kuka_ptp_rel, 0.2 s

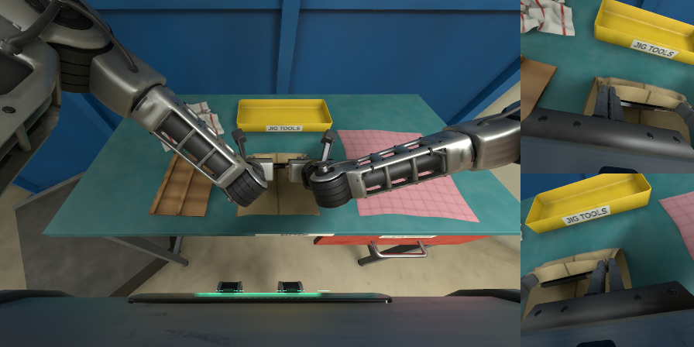R joints 81 37 -120 128 9 -83 112, 437 -126 898, 79 0 -61, 0 -100 0, 8. L joints 99 3 -133 117 -149 80 137, 439 25 897, 79 0 -62, 0 -100 0, 2. Torso joints 435. Base. Head 0 55. Camera 112 0 1298, 57 0 -82, 0 -100 0

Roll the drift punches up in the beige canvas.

R: PTP_REL {A1 0.01, A2 0.03, A3 -0.01, A4 -0.02, A5 0.00, A6 0.06, A7 0.00}
R: GRIP(6.5)
L: PTP_REL {A1 -0.10, A2 -0.09, A3 -0.07, A4 -0.01, A5 -0.25, A6 0.21, A7 0.15}
L: GRIP(0.0)
